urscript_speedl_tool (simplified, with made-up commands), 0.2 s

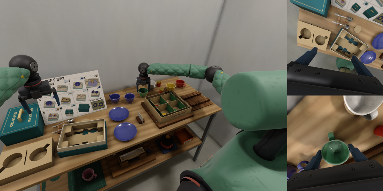R 13 695 1031, 0 100 0, 100 0 9, 83. L -462 459 526, 0 100 0, 85 0 52, 110. Base. Camera 755, 1 59 81, 100 -2 0

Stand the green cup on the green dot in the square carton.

right: speedl(in_tool([-0.002, 0.000, -0.053, 0.01, 0.00, 0.01]), a=5)
right: rq_move(84)
left: speedl(in_tool([0.000, 0.000, 0.000, 0.00, 0.00, 0.00]), a=5)
left: rq_move(0)
set_base([0.000, 0.000, 0.00])
